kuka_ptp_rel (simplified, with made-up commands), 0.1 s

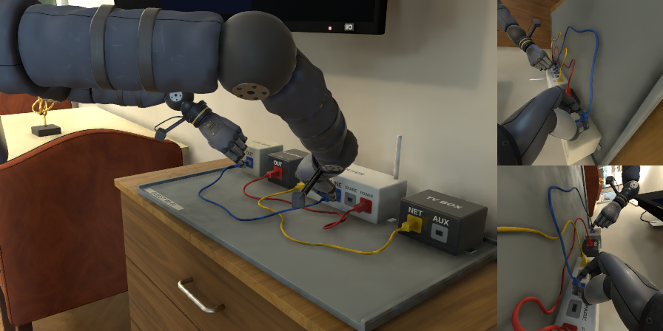R joints 91 45 -125 74 6 22 28, 680 -235 899, 68 8 -73, -3 100 8, 1, tips 14 37 124, 16 60 125, 7 45 63, -10 43 56, -22 42 51. L joints 64 30 -75 76 80 -37 -79, 680 65 900, 69 -3 -73, 16 98 10, 2, tips 17 -35 124, 16 -59 126, 7 -46 62, -10 -43 56, -22 -42 51. Torso joints 716. Base. Camera -27 -876 1247, 59 75 -29, 79 -61 0

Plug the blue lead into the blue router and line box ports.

R: PTP_REL {A1 -0.01, A2 0.06, A3 0.02, A4 0.03, A5 -0.01, A6 0.01, A7 -0.03}
R: SET_thumb({thumb_x -1.6, thumb_y -11.4, thumb_z 5.6})
R: SET_index({index_x -2.3, index_y 11.3, index_z 6.6})
L: PTP_REL {A1 -0.71, A2 0.52, A3 0.20, A4 1.32, A5 -2.19, A6 1.55, A7 3.90}
L: GRIP(0.0)
L: SET_thumb({thumb_x -0.6, thumb_y 11.0, thumb_z 6.0})
L: SET_index({index_x -2.3, index_y -11.5, index_z 7.0})
